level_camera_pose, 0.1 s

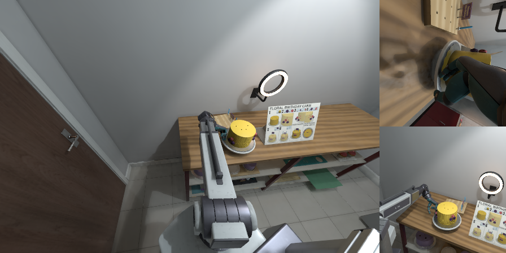R 235 730 587, 31 72 -62, 77 20 61, 35, tips 15 22 122, 23 72 123, 7 73 123, -9 31 78, -18 32 70. Base. Camera 1655, 0 71 71, 100 0 0
R559682397531572438577520561035t500500500i500500500m500500500r500500500l500500500 B500500500

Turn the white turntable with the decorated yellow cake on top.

R559683403527572436580520556036i501501500r500500499l500500501
